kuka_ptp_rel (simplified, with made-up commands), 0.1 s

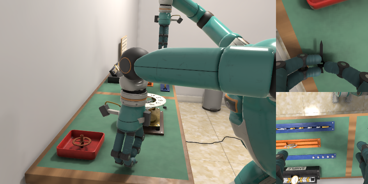R joints 150 98 -89 107 -61 110 134, 416 -337 213, 0 0 -100, 0 100 0, 126, tips 0 -75 146, 12 74 147, -12 74 147. L joints 118 95 -88 107 -79 83 -72, 490 365 14, 1 3 -100, -34 -94 -3, 4, tips 0 12 128, 12 -9 131, -12 -9 130. Torso joints 359. Base. Camera 446 903 355, 6 -95 -30, -100 -8 5

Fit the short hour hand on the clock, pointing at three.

L: PTP_REL {A1 3.21, A2 -1.72, A3 -0.92, A4 1.16, A5 1.12, A6 0.91, A7 -2.33}
L: GRIP(0.4)
L: SET_index({index_x 0.0, index_y 1.4, index_z 0.0})
